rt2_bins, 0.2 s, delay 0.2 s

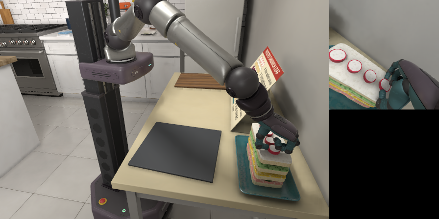R 734 -239 116, 0 0 -100, 97 24 0, 16, tips 17 24 106, 17 67 108, 6 43 73, -10 40 65, -21 39 58. Base. Camera 683 -800 522, -40 78 -47, 90 44 -4

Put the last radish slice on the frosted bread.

0 128 128 128 128 128 128 211 128 127 129 128 130 128 128 128 128 128 128 128 128 128 129 128 128 128
